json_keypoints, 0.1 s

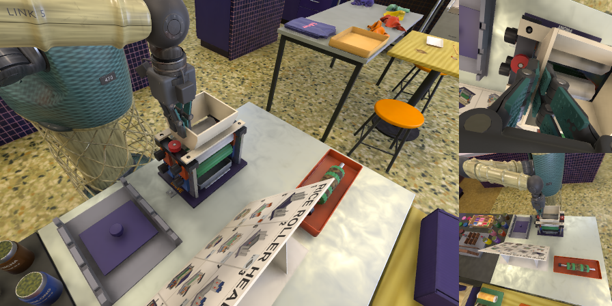R 615 -111 1074, 1 2 -100, 22 98 2, 4. Base. Camera 914 -418 1432, -32 60 -73, 86 51 5
{"arm": {"points": [614.5, -113.8, 1194.2, 612.5, -123.0, 1073.9, 617.8, -99.7, 1074.4]}, "base": [0.0, 0.0, 0.000]}

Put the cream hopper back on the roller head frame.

{"arm": {"points": [614.7, -113.7, 1186.9, 613.4, -120.5, 1066.7, 617.8, -101.0, 1067.2]}}
